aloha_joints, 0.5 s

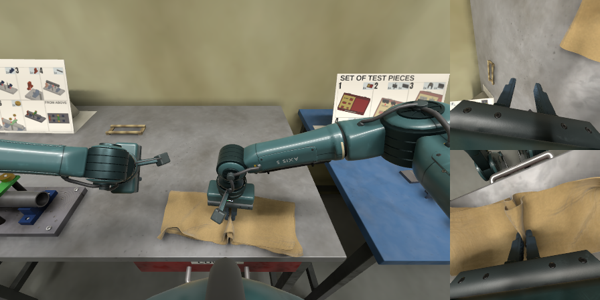R joints 88 15 -111 97 -95 68 -90, 403 -14 835, 0 1 -100, 11 99 1, 7. L joints 104 51 -124 126 -140 72 2, 483 243 933, 63 19 -75, -77 1 -64, 38. Torso joints 397. Base. Head 0 41. Camera 113 0 1333, 75 0 -66, 0 -100 0
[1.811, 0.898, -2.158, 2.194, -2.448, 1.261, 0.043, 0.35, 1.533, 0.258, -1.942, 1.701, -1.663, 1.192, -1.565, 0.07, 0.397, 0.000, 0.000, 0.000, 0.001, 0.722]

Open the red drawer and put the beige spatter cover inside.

[1.812, 0.899, -2.158, 2.195, -2.447, 1.262, 0.043, 0.35, 1.553, 0.263, -1.929, 1.716, -1.643, 1.212, -1.563, 0.05, 0.397, 0.000, 0.000, 0.000, 0.000, 0.722]
